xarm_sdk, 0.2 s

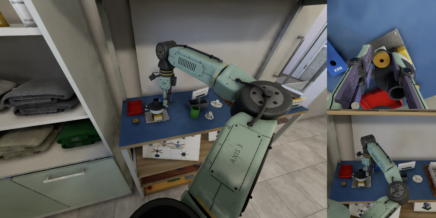R 747 2 104, 0 0 -100, -97 24 0, 31. Camera 242 2 452, 78 2 -63, 3 -100 0
arm.set_servo_cartesian([746.7, 2.3, 103.7, 179.9, -0.1, -104.1])
arm.set_gripper_position(218)

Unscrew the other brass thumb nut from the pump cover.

arm.set_servo_cartesian([746.5, 2.4, 104.2, 179.9, -0.1, -122.4])
